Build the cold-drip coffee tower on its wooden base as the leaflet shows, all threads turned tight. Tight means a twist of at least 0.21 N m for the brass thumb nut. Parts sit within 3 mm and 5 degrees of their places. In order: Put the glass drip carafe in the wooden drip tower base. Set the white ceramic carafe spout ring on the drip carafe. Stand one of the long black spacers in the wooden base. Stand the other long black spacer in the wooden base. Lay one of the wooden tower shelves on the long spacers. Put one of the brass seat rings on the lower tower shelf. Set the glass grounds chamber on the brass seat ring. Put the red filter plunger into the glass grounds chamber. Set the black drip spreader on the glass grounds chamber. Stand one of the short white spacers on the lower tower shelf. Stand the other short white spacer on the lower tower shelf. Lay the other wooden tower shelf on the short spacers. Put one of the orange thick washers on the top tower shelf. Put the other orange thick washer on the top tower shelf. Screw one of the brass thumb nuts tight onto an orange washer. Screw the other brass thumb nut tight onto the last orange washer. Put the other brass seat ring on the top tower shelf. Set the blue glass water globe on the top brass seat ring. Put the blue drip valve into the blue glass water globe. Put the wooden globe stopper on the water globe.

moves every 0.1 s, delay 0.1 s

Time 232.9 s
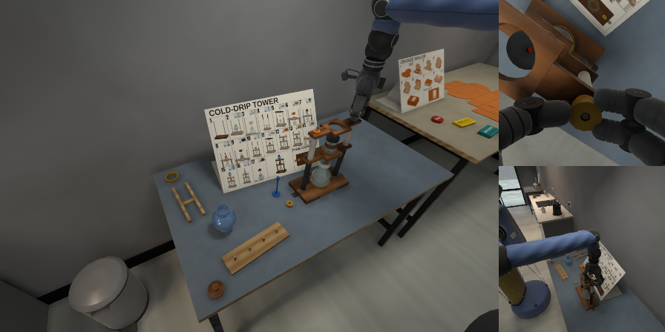C543 R599612431500600500544500590018t500479658i515520660m485521659e651512337 E490543

R498498499500469500500t500496500i500504500m500504500
R499499499500458500500e496495502
R500499499500453500500
R500498499500453500500e496494501
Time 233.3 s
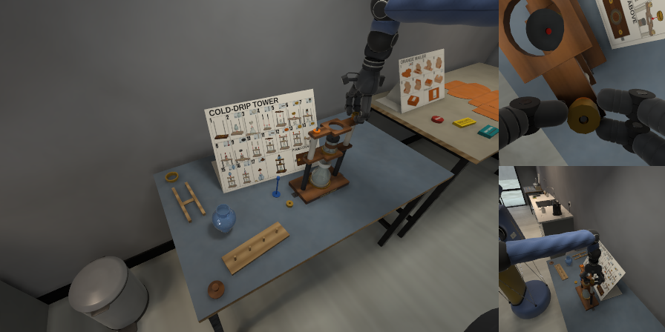C543 R599612431500600500489500599026t500475658i515523660m485525659e650509337 E490543

R500498498500453500500t500499500m500499500
R500498499500453500500e495493501
R500499500500453500500
R500498500500455500500e495493501
